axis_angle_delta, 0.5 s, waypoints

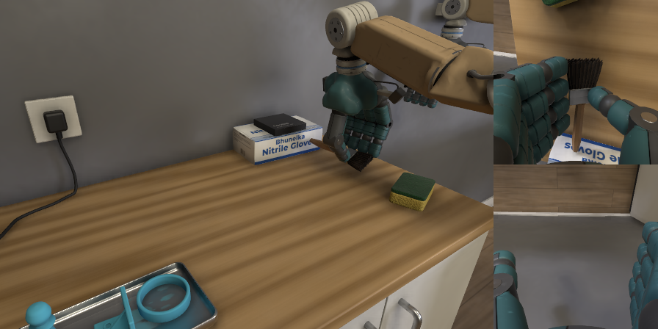R 662 -242 87, 0 0 -100, 0 100 0, 156, tips 0 -96 181, 43 93 184, 14 93 184, -14 93 184, -43 93 184. L 529 312 68, 1 -21 -98, -9 97 -21, 24, tips 0 30 180, 43 -20 183, 14 -20 183, -14 -20 183, -43 -20 183. Camera 55 899 369, 76 -48 -44, -53 -85 0

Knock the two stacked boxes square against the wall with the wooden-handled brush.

right position: 0.0 0.0 0.0; rotation: -0.76 0.63 0.15 0.1
left position: 0.6 1.0 0.0; rotation: 0.38 0.25 0.89 0.4; gripper: 0.9; thumb: 0.0 -2.3 -0.9; index: 0.0 0.7 -0.2; middle: 0.0 0.8 -0.2; ring: 0.0 0.7 -0.2; little: 0.0 0.8 -0.3
